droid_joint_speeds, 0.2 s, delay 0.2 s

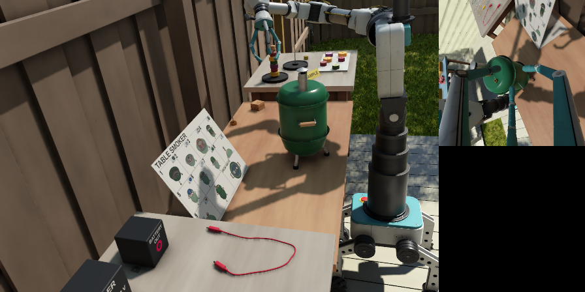R joints 98 44 -77 91 -50 82 -62, 489 -1 1133, -22 66 -72, 29 -66 -69, 58, tips 0 -36 200, 31 17 200, -31 18 200. Torso joints 301. Base. Camera 124 1516 1578, 35 -81 -47, -94 -32 -14

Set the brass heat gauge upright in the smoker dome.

[0.00, -0.09, -0.22, -0.33, -0.35, 0.09, -0.40, 0.67, 0.000, 0.000, 0.000, 0.000, 0.000, 0.000, 0.000, 0.000, 0.000, -0.007, 0.000, 0.000, 0.00]
